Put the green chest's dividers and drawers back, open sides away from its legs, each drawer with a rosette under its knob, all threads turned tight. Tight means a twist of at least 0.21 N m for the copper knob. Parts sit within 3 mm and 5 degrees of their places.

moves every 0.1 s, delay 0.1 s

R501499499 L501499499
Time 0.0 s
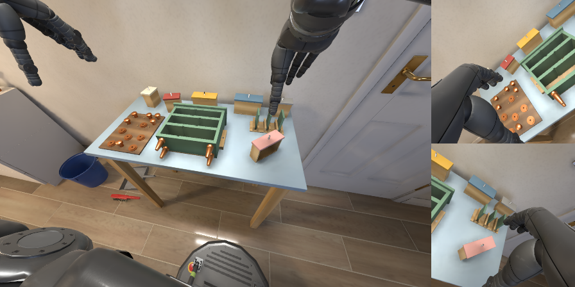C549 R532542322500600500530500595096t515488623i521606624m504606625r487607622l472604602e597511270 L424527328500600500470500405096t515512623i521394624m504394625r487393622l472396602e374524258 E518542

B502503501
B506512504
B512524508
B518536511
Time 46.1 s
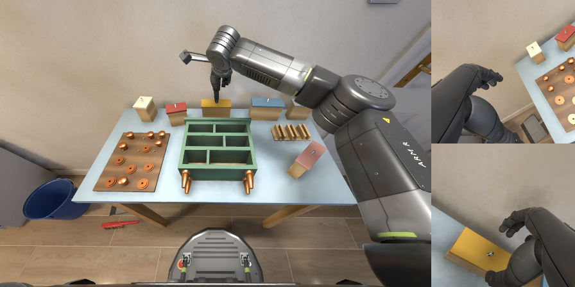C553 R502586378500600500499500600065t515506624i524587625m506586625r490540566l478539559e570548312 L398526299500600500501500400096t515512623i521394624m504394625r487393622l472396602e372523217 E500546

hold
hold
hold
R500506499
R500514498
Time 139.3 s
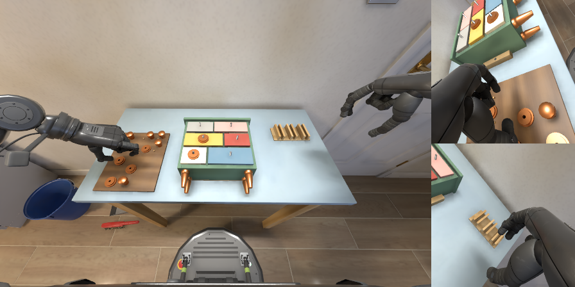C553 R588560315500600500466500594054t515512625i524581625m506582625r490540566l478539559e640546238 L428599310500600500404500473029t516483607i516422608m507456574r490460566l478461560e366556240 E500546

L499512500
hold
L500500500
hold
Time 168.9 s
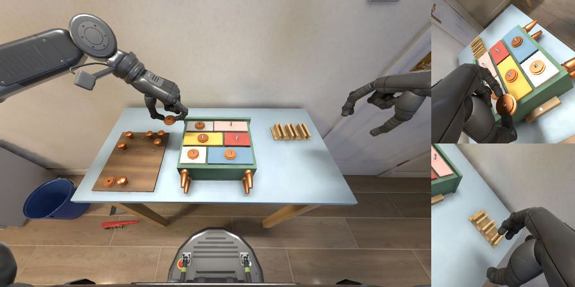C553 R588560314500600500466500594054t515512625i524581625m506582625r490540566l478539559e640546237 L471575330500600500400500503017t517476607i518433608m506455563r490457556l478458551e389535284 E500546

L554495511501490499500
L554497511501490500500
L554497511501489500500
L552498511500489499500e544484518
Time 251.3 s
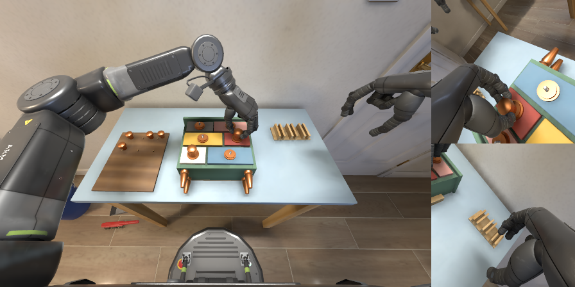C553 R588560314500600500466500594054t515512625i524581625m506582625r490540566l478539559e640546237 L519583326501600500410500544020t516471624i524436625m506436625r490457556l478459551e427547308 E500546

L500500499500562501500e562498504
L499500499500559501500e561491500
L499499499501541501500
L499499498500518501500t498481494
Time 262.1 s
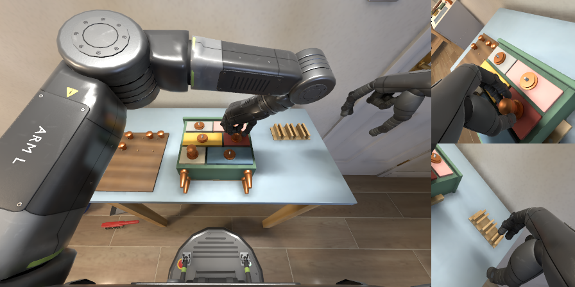C553 R587560314500600500466500594054t515512625i524581625m506582625r490540566l478539559e640546238 L519583326500600500595500469023t515472625i524435626m506434625r490460566l478461559e467525304 E500546

L499499499500517500500t502479493i498511497m499509496e492492499
L499499499500528499500r500500497l501500497
L499499499500543499500t501480494m500509497r500500497l501499498
L498499500500554500500l500499498
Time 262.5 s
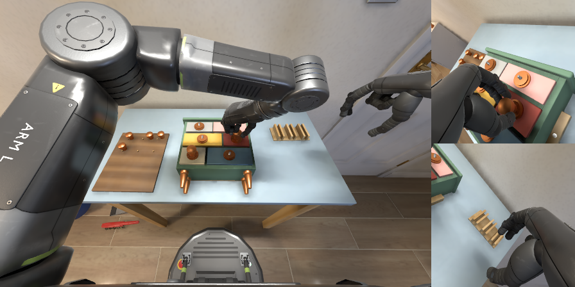C553 R587560315500600500466500594054t515512625i524581625m506582625r490540566l478539559e639546238 L519584326500600500582499443020t516470624i523435626m506436624r491460562l479461556e464523304 E500546

L499499500501560500500r499500497l500500498
L499499499500561500500m500508497l500500498e449508506
L499499499500562499500r500499497l500499498
L499499500500560499500
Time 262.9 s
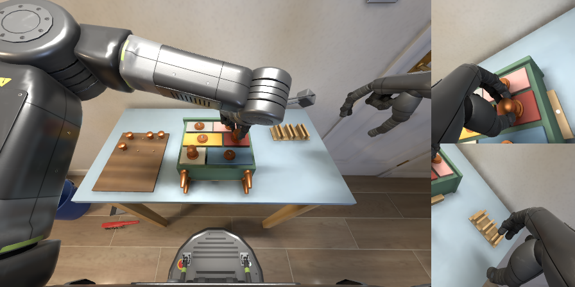C553 R587560315500600500466500594054t515512625i524581625m506582625r490540566l478539559e640546238 L519584326500600500512500401020t516471624i523436626m506436625r490460559l479460553e446522306 E500546

L499499500500559500500
L499500500500555500500t500480493r499499498l500499499e457518496
L499500500500551499500
L499499500500548499500
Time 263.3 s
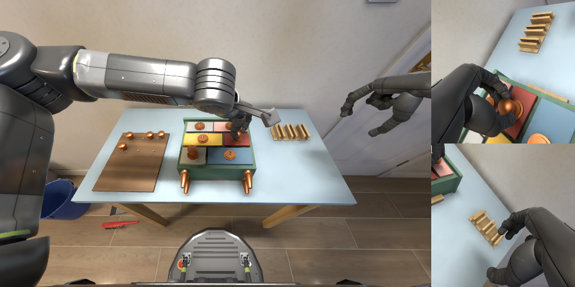C553 R588560315500600500466500594054t515512625i524581625m506582625r490540566l478539559e640546238 L519584326500600500436500423020t515471624i523436625m506436625r490459557l478459552e425530305 E500546

L499499500500546500500r500498499l500500499
L499499500500545500500
L499499500500544499500e504521505
L499500500500545499500
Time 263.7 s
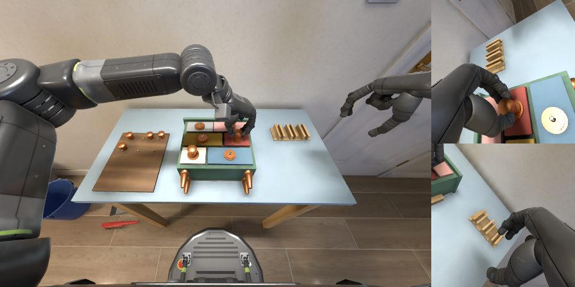C553 R588560315500600500466500594054t515512625i524581625m506582625r490540566l478539559e640546237 L519584326500600500403500477020t515471624i523436625m506436625r490457556l478458551e419539305 E500546

L499500500500549500500
L500499499500553500500
L500499499500556500500e546511510
L500500499501560500500
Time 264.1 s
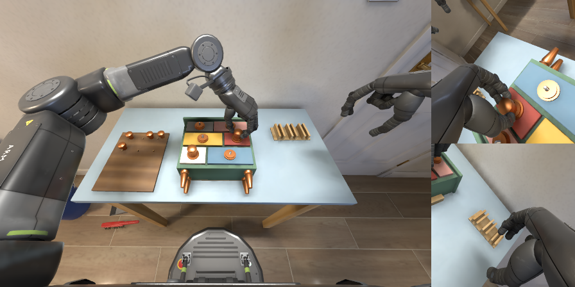C553 R588560314500600500466500594054t515512625i524581625m506582625r490540566l478539559e640546237 L519583326501600500411501545020t515471624i523436626m506436625r490457556l478458551e427548308 E500546

L500500499501562501500
L499500498500560501500e562491500
L499499498500540501500
L499499498500518501500
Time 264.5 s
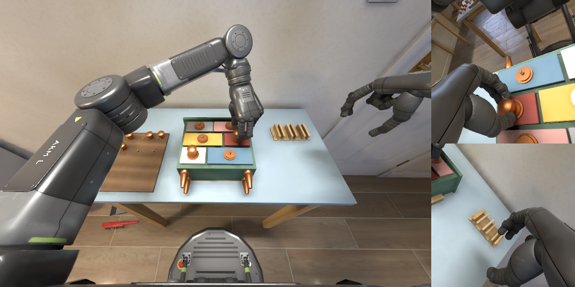C553 R588560315500600500466500594054t515512625i524581625m506582625r490540566l478539559e640546237 L519584326501600499472501596020t515471624i523436625m506436625r490457556l478458551e449548311 E500546

hold
hold
hold
Lt500489497i499506498m500504498e501495499
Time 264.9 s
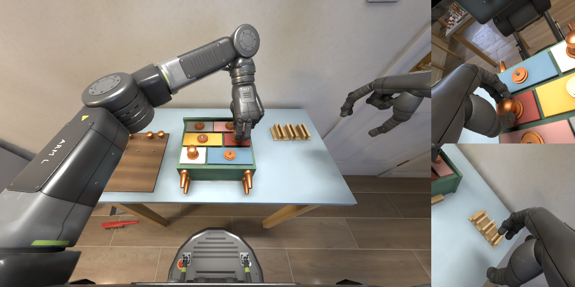C553 R587560314500600500466500594054t515512625i524581625m506582625r490540566l478539559e640546237 L519584326501600499479501598020t515471624i523436625m506436625r490457556l478458551e454547310 E500546

L499499499501499500500t500499500i500501500m500501500
L499499499501495500500t500501500i500499500m500499500
L499499499500489500500t500501500i500498500m500499500
L499499500500472500500t500501500i500498500m500498500e472500501
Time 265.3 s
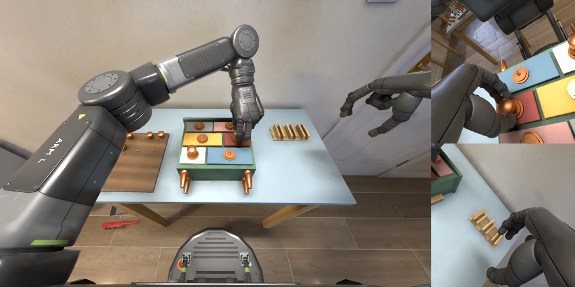C553 R587560315500600500466500594054t515512625i524581625m506582625r490540566l478539559e640546238 L519584326500600500475500597023t515473625i524434626m506435625r490457556l478458551e453546311 E500546

L499499500500454500500t500502500i500497500m500497500
L498499499500443500500t500503500e443496497
L498499498500441499500t500502500i500498500
L498498498500443499500r500502504l500501503
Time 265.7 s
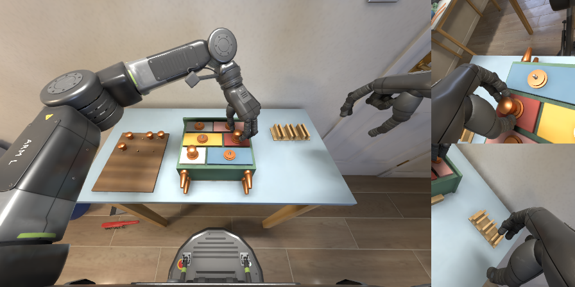C553 R587560314500600500466500594054t515512625i524581625m506582625r490540566l478539559e640546237 L519584326499600500422499563029t515475625i524431626m506432625r490457556l478458551e437545310 E500546

L499498499500446499500e462476488
L500498499500450499500m500499500r500502507l501502506
L500498499500455499500r500500504l501501503
L499498498500457499500r500500504
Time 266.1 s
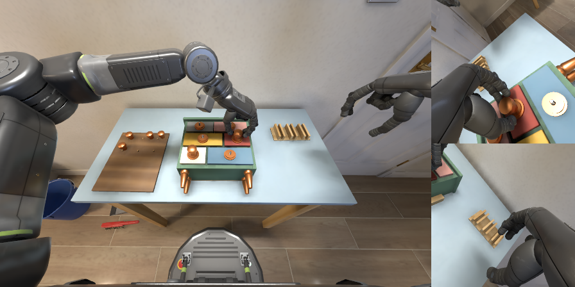C553 R588560315500600500466500594054t515512625i524581625m506582625r490540566l478539559e640546237 L519584326500600500400500494030t515475624i524430626m506431625r490459561l478460555e421537305 E500546

L499498499500459499500l500500502e503461489
L499499499500459500500r500500502
L500499499499458500500r500500502e516483499
L500500499499453500500l501500502e521507509
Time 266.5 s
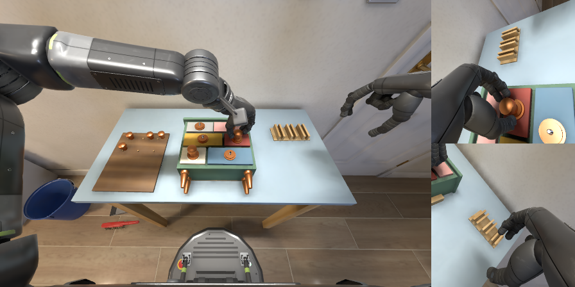C553 R588560315500600500466500594054t515512625i524581625m506582625r490540566l478539559e640546238 L519584326500600500420500441030t515475625i524430626m506431625r490459564l478461558e421522301 E500546

L499499499500447499500r500501501
L499498500501443500500
L500497500501441500500
L500499499500441500500e557489500
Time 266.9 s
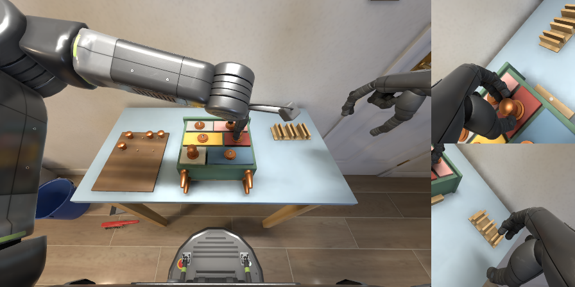C553 R588560314500600500466500594054t515512625i524581625m506582625r490540566l478539559e640546237 L519583326501600500481500402030t515476625i524430626m506431625r490460566l479461559e433520303 E500546

L499499499499441500500
L498499499499441501500e551511502
L499500499499441501500
L499500499499441501500
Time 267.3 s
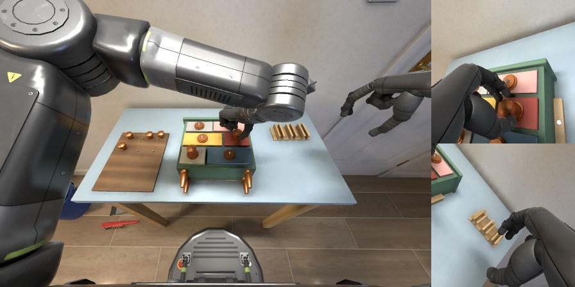C553 R587560315500600500466500594054t515512625i524581625m506582625r490540566l478539559e640546238 L519583326501600500559500419030t515476625i524430626m506431625r490460566l479461559e453520305 E500546

L499499498499445500500e536511496
L499499498500465500500
hold
L498500499500498500500
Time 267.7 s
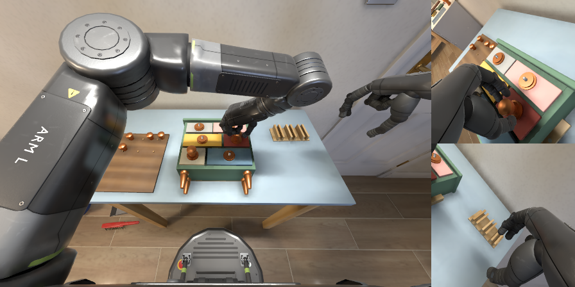C553 R587561315500600500466500594054t515512625i524581625m506582625r490540566l478539559e639546238 L519584326500600500595500469030t515476625i524430626m506431625r490460566l479461559e466525304 E500546

hold
hold
Lt500494500i500506500m500505500
hold
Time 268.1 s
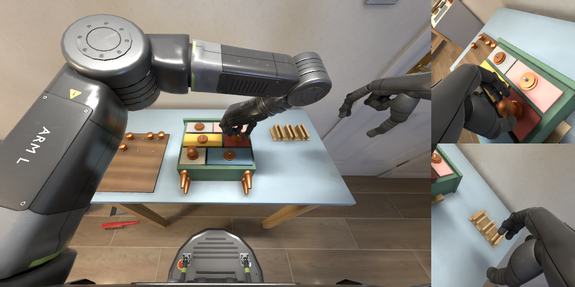C553 R587561315500600500466500594054t515512625i524581625m506582625r490540566l478539559e640546238 L519584326500600500595500470030t515475625i524431626m506431625r490460566l479461559e467526304 E500546

Lt500498500i500507500m500505500
L499499499500501500500t500501500m501500500
L499499499500504500500t501486496i499507498m500506498r500500499l500500499
L499499499500508500500t503471490i498512495m500512495r500500497l500500497
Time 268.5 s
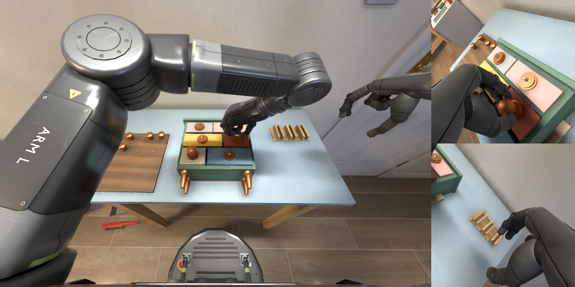C553 R587561315500600500466500594054t515512625i524581625m506582625r490540566l478539559e640546238 L519584326500600500595500469023t515473625i524436626m506434625r490460566l479461559e467526304 E500546

L499499499500517500500t503470489i498513495m499512495
L499499499500527500500t502474490r500500497l501500497
L498499499500542500500r500500497l501499498
L498499499500554500500t502475491m500512495l501499498
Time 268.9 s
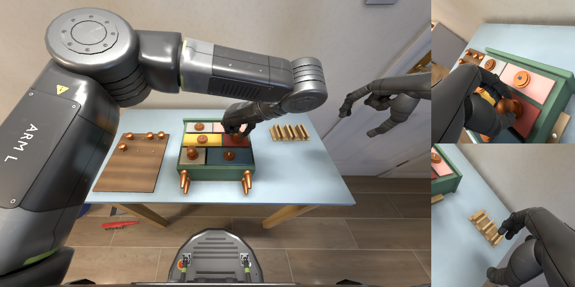C553 R587561315500600500466500594054t515512625i524581625m506582625r490540566l478539559e639546238 L519585326500600500582500442019t516470624i524437625m505435625r490460562l479461556e463524305 E500546

L498499499500559499500t502473490i497514495m500513495r500500497l500500498
L499499499500560499500t503469488i497516495m500514494l500500498
L499499500500560499500t503466485i497518493m500516493r500499497l500500498e446513504
L499499500501561500500t503465484l500499498
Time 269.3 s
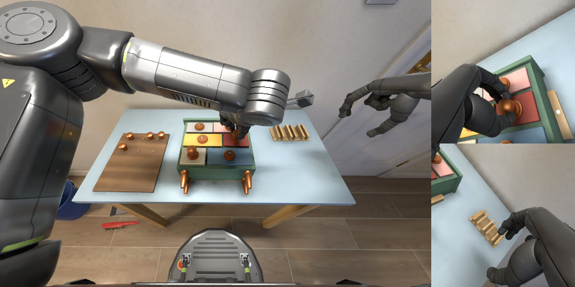C553 R587561315500600500466500594054t515512625i524581625m506582625r490540566l478539559e640546238 L519584326500600499513499401019t516470624i524437626m506436625r490460559l479460553e446523306 E500546

L499499500500558500500r500499498
L499499500500556499500i497518493r500499498l500499499e456519496
L499499500500552499500
L499499500500548499500
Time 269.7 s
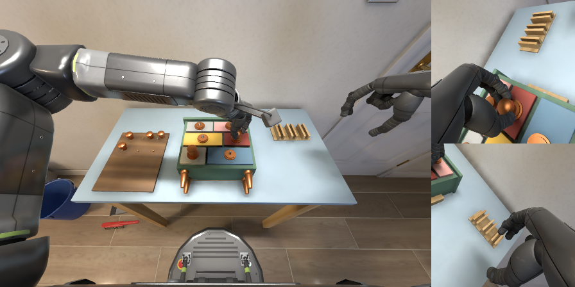C553 R588560315500600500466500594054t515512625i524581625m506582625r490540566l478539559e640546238 L519584325499600500437500423019t516470624i524437625m506436625r490459557l478459552e426530305 E500546

L500499500500546499500m499517492r499498499
L500499501499545499500
L499499501500545499500e504522505
L499499500500547500500
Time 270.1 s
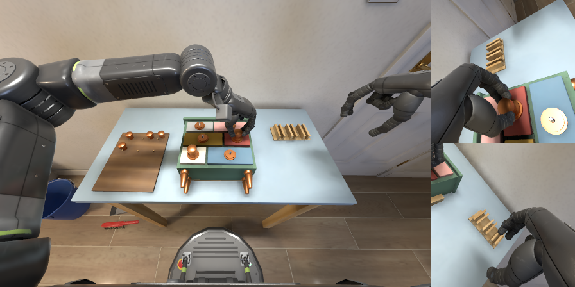C553 R588560315500600500466500594054t515512625i524581625m506582625r490540566l478539559e640546238 L519584326500600500403500476019t516470624i524437625m506436625r490457556l478459551e419539305 E500546

L499499500500550500500
L500499500499550500500e533519510
L500499500499544499500
L500499499500538500500t498466485i497520493m500515493
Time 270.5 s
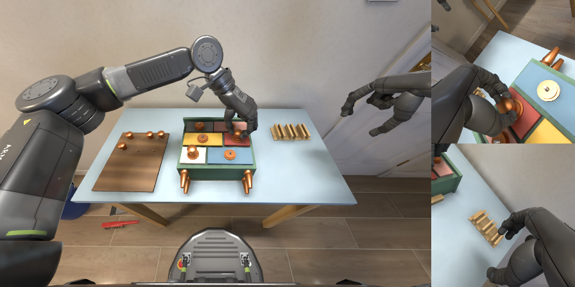C553 R588560315500600500466500594054t515512625i524581625m506582625r490540566l478539559e640546237 L519584326500600500409500542018t520469624i523436626m505437625r490457556l478459551e427547308 E500546

L499498498500535500500
L499498498500534501500t494466484i498521492
L499499498500534500500e537496503
L499499498500534500500t492467485
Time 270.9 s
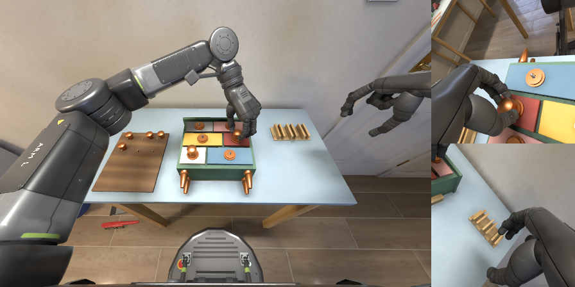C553 R588560314500600500466500594054t515512625i524581625m506582625r490540566l478539559e640546237 L519584326500600500439500579017t522469624i524436626m505438624r490457556l478459551e439550310 E500546

L499498498500534500500
L499498498500529500500t490467485i495518493e531491498
L499498499501517500500
Lt487467485
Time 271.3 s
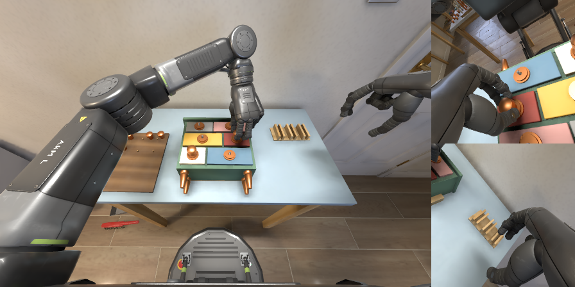C553 R587560314500600500466500594054t515512625i524581625m506582625r490540566l478539559e640546237 L519584326501600499476501597015t524468624i525437625m505439624r490457556l478459551e452548310 E500546

hold
Lt485468485i497520493
hold
hold
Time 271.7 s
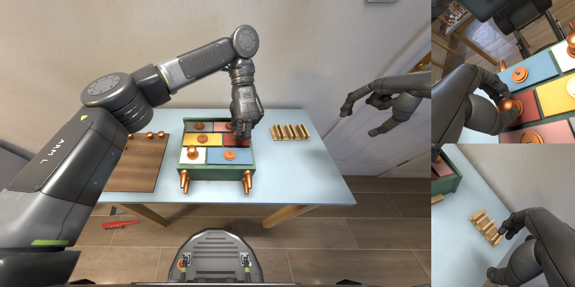C553 R587560315500600500466500594054t515512625i524581625m506582625r490540566l478539559e640546237 L519584326501600500478500598015t524467624i525436626m504439624r490457556l478459551e453547310 E500546

hold
L499498498
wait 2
Lt493479492i498512496m501508496
Lt498497499i500502499m500501499e503494500
Lt500501500i500499500m500499500
Lt499501500i500498500m500498500
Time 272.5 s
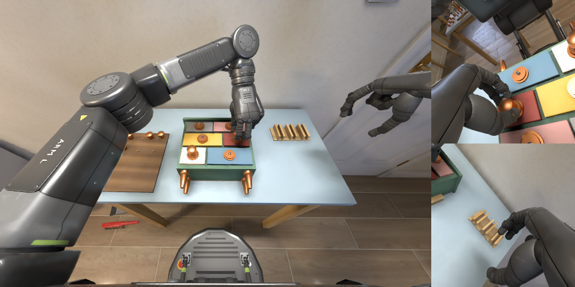C553 R587560314500600500466500594054t515512625i524581625m506582625r490540566l478539559e640546237 L519584326501600500478500598016t525469624i525436626m504439624r490457556l478459551e453546310 E500546

L498498499t498501500i500498500m500498500
L498497499t499502500i500497500m500498500
L499491499t496508500i499493500m500492500r500502502l500501502
L499483499t493510500i499493500m501489501r500501504l501503503
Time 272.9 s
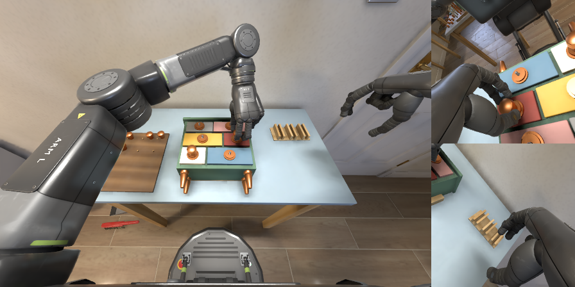C553 R587560315500600500466500594054t515512625i524581625m506582625r490540566l478539559e640546237 L519583326501600500479500598022t525471624i525434626m504435624r490457556l478459551e453545310 E500546

L498477500500498500500t493507500m502492501r500502507l501502505
L494477501500495500500t495503500m502498501
L484483503500487500500t497500500r500500504
L474492506500478500500t498500500r500500502l500500502e460497501
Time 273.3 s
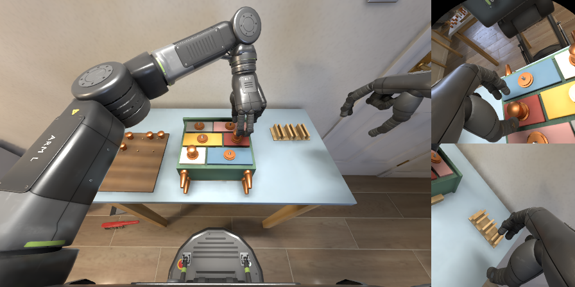C553 R587560315500600500466500594054t515512625i524581625m506582625r490540566l478539559e640546237 L518576326501600500476500597039t517480624i524427626m506426625r490459562l479461556e453541310 E500546

L460498511500466500500r500500502e438500498
L450501514500457500500l500500502e424502491
L444502515499451500500r500500502e418503482
L444503514499450499500e422502474
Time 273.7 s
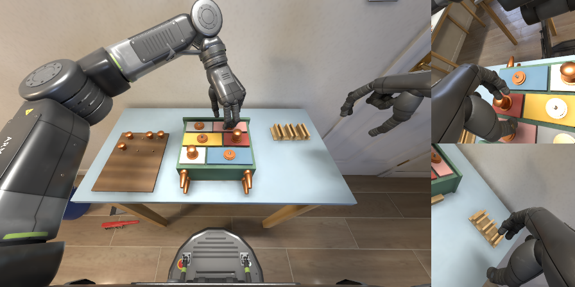C553 R587560314500600500466500594054t515512625i524581625m506582625r490540566l478539559e640546237 L503574330500600501437499577038t516480624i524427626m506427626r490459565l478461558e429541308 E500546

L444504514500449500500r500501501e426501466
L444506515500449500500e433501461
L445508516500450500500e443499459
L445512516500450500500e450500457
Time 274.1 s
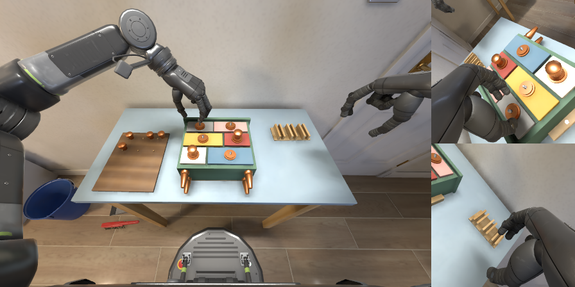C553 R588560314500600500466500594054t515512625i524581625m506582625r490540566l478539559e640546237 L481576336500600500401500516038t516480624i524427626m506427626r490460566l478461559e400542295 E500546

L446515514500452500500e459500459
L450519513500456500500e468502464
L458523511500462500500e477505472
L466526510500468500500e483506478
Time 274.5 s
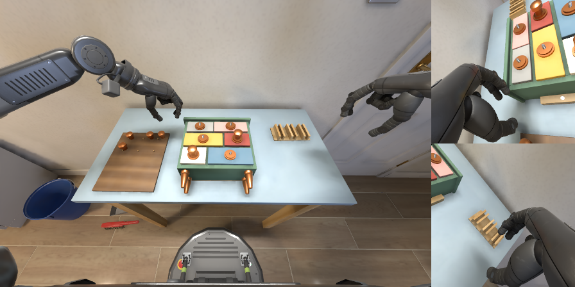C553 R588560315500600500466500594054t515512625i524581625m506582625r490540566l478539559e640546238 L459583343500600500413500451038t516480624i524427626m506427626r490460566l478461559e383542279 E500546

L474529507500476500500e489507485
L482531505500483500500e493507490
L489530502500490500500
L495524501500496500500
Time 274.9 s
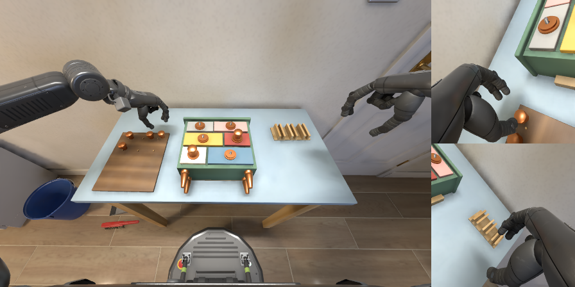C553 R588560315500600500466500594054t515512625i524581625m506582625r490540566l478539559e640546238 L448595346500600500436500423038t516480624i524427626m506427626r490460566l478461559e377545272 E500546

L499515500
hold
L500499499
hold
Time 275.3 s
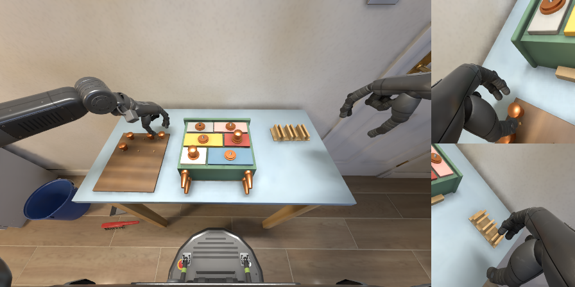C553 R588561315500600500466500594054t515512625i524581625m506582625r490540566l478539559e640546237 L447602346500600500439500420038t516480624i524427626m506427626r490460566l478461559e377548272 E500546

hold
L500506500
L500513500501499500500
L500517499
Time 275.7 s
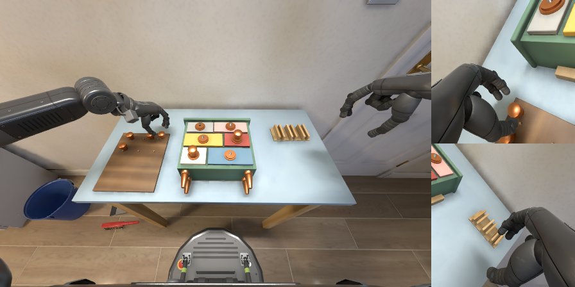C553 R588561315500600500466500594054t515512625i524581625m506582625r490540566l478539559e640546238 L447603346500600500439500421038t516480624i524427626m506427626r490460566l478461559e377548272 E500546

L499515499
L499509499
hold
hold
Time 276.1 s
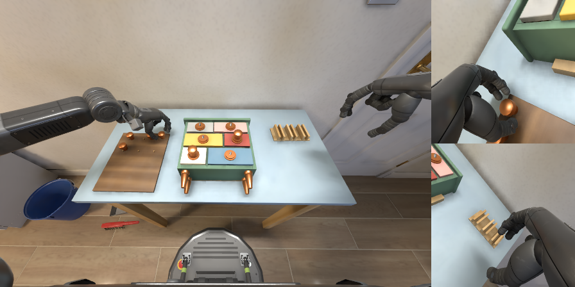C553 R588561315500600500466500594054t515512625i524581625m506582625r490540566l478539559e640546238 L447609346500600501440501420038t516480624i524427626m506427626r490460566l478461559e377550272 E500546

hold
L500499500
Lt499496501i499506500m500506500
hold
Lt500495500i500506500m500506500
Lt500494500i500506500m500506500
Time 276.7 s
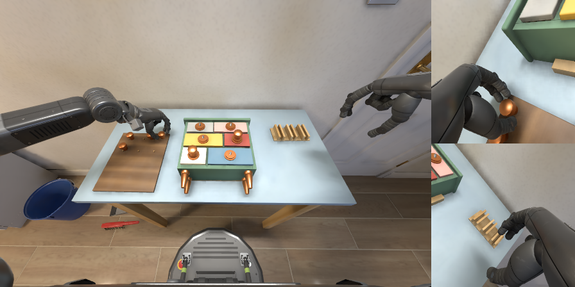C553 R588561315500600500466500594054t515512625i524581625m506582625r490540566l478539559e640546238 L447609346500600501440501420030t515477625i523432626m506432626r490460566l478461559e377550272 E500546

Lt500494500i500506500m500506500
Lt500494500i500506500m500506500
Lt500496499i500503499m500502499
Lt501490497i499504498m500504498r500500498l501500499
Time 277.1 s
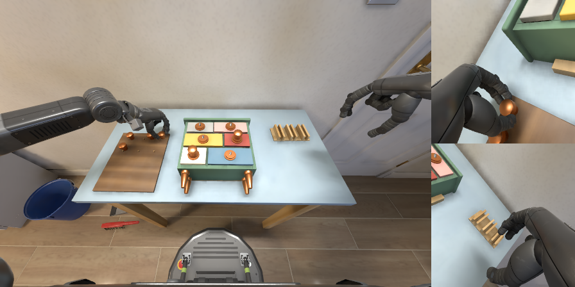C553 R588561315500600500466500594054t515512625i524581625m506582625r490540566l478539559e640546238 L447609347500600501440501420022t515474625i524437626m506437626r490460566l478461559e377550272 E500546

Lt501485495i499506497m500506496r500500497l501500497
Lt501484495i499507498m499507497r500500497
L500496499r500500497l501500497
L500491499r500500497
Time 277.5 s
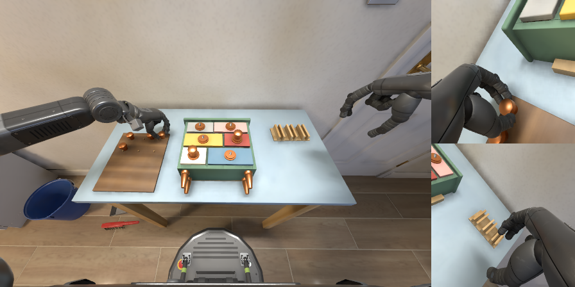C553 R588561315500600500466500594054t515512625i524581625m506582625r490540566l478539559e640546238 L447609346500600501440501420020t515472624i524437625m506437625r490460563l479461556e377550272 E500546

L500481499i498508498m500507497r500500497l501499498
L501469498500499500500r500500497l500500498
L505460496500495500500
L511457494500491500500r500499497l500499498e503481503
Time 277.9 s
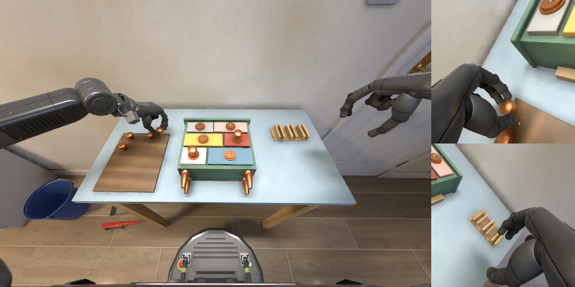C553 R588561315500600500466500594054t515512625i524581625m506582625r490540566l478539559e640546237 L447600346500600501441501419020t515472624i524436626m506437625r490460560l479461554e377548271 E500546

L517459490500486500500e507479507
L524461486499481500500e510478511
L530465483500475500500e516475517
L536471479500470500500t501486496r500499499l500499499
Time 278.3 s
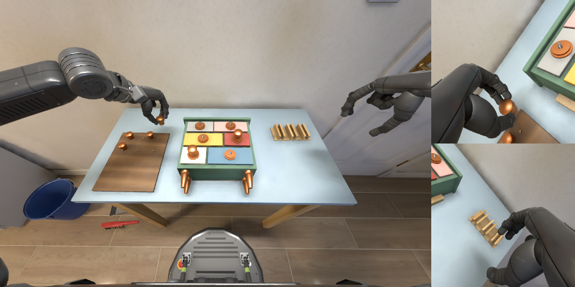C553 R588560315500600500466500594054t515512625i524581625m506582625r490540566l478539559e640546237 L455583341500600500460500408020t515472624i524436626m506437625r490459557l479459552e379540273 E500546

L543473476500464500500
L547478473499460500500
L550482472500458500500r499499499e571460542
L551486471500457500500e581460536
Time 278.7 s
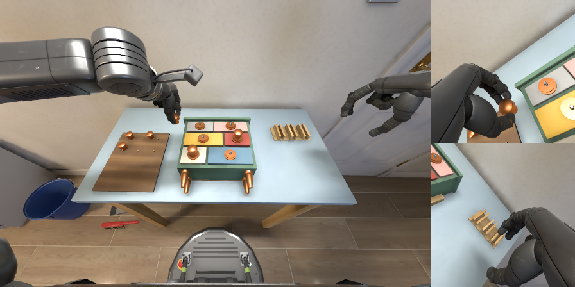C553 R588560315500600500466500594054t515512625i524581625m506582625r490540566l478539559e640546238 L473574332500600500510500401020t515472624i524436626m506437625r490459557l478459551e394527287 E500546

L552489470499456500500e591452522
L552492470499456500500e596445503
L551494470500456500500e594450489
L549496471500457500500e587473488
